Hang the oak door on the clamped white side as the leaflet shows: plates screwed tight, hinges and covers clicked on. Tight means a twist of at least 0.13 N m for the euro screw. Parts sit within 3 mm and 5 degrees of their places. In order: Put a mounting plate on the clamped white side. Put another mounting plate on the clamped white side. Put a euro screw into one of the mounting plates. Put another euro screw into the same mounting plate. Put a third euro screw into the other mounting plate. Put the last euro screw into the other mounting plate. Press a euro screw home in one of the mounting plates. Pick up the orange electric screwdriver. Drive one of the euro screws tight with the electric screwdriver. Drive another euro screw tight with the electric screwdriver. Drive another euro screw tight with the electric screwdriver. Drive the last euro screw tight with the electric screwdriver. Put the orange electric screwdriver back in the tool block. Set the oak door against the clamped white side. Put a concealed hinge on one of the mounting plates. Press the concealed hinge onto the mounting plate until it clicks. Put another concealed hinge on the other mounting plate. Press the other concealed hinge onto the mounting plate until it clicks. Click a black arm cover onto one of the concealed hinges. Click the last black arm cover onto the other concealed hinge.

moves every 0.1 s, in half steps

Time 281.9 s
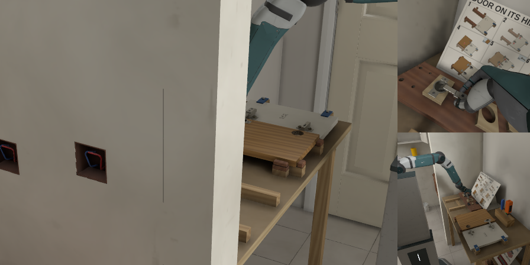C524 R480694599484594471412500547009t515530624i516563626m506543574e560570600

Rt500503500i500494500
Rt500504500
Rt500503499i501494498
Rt501510497i502488496m500500497
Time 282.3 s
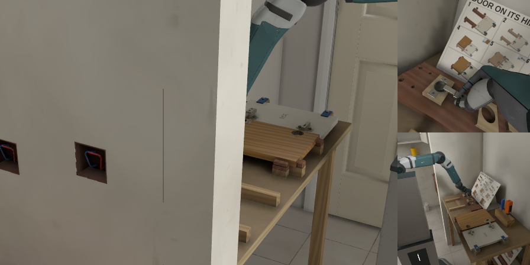C524 R480694599484594471412500547005t515531625i515560627m506543574e560570600

Rt501517494i503482493
Rt502519494i503482493m500500497
Rt502519494i504481493m500500497
R499492498m500500497
R499484498500498500500m500500497
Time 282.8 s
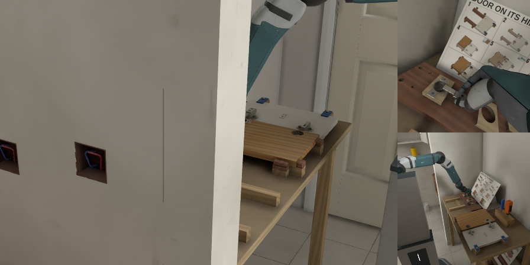C524 R480694599484594471412500548004t516533624i519559626m506544570e560570600

R499480498t501518494m500500497
R504478499
R516458499500500500500i499480492m500500497
R532442502502500499500
